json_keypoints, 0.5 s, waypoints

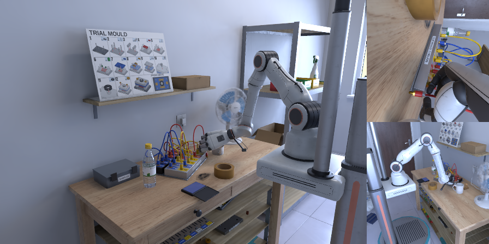R 671 -83 51, 83 -14 -55, 17 99 0, 1, tips 24 50 154, 25 83 156, 9 61 104, -14 57 93, -30 56 84. Base. Camera -306 1176 641, 65 -72 -25, -74 -67 0
{"arm": {"points": [571.5, -66.0, 116.3, 668.8, -93.3, 50.7, 672.3, -72.5, 50.7], "thumb": [24.5, 50.0, 153.9], "index": [25.5, 83.3, 156.2], "middle": [9.0, 61.4, 104.5], "ring": [-14.1, 56.9, 93.5], "little": [-30.0, 55.7, 84.0]}, "base": [0.0, 0.0, 0.000]}

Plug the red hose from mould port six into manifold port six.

{"arm": {"points": [573.4, -66.0, 116.4, 670.7, -92.7, 50.8, 674.1, -73.0, 50.8], "thumb": [24.5, 56.3, 154.4], "index": [26.5, 75.6, 156.8], "middle": [9.1, 61.5, 105.3], "ring": [-14.4, 57.0, 93.4], "little": [-30.1, 55.7, 84.8]}}
